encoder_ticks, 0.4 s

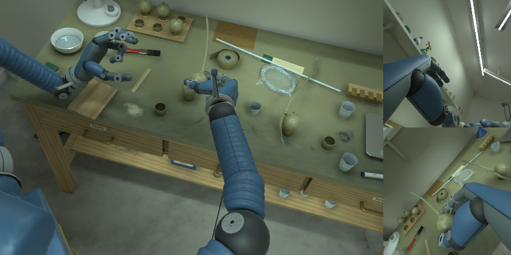R joints 103 -13 63 60 100 17 -69, 740 451 225, -18 88 -44, 94 1 -35, 59, tips 27 30 198, 41 115 200, 11 115 200, -19 69 90. L joints 136 80 -14 93 -95 94 65, 550 636 261, 66 -73 19, -43 -57 -70, 103, tips 26 -10 198, 42 -139 200, 11 -139 200, -18 -65 107. Torso joints 326. Camera 180 -322 1246, 34 48 -80, 86 -50 7
3215,1904,2763,2726,3180,2237,1261,59,27,30,198,41,115,200,11,115,200,-19,69,90,3598,2962,1892,3109,973,3117,2785,103,26,-10,198,42,-139,200,11,-139,200,-18,-65,107,326

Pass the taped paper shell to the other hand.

3159,1937,2897,2727,3281,2321,1142,45,28,41,197,41,109,199,11,110,198,-19,69,90,3384,2928,2123,3000,921,3152,2814,103,27,-10,198,41,-139,200,11,-139,200,-18,-65,107,327
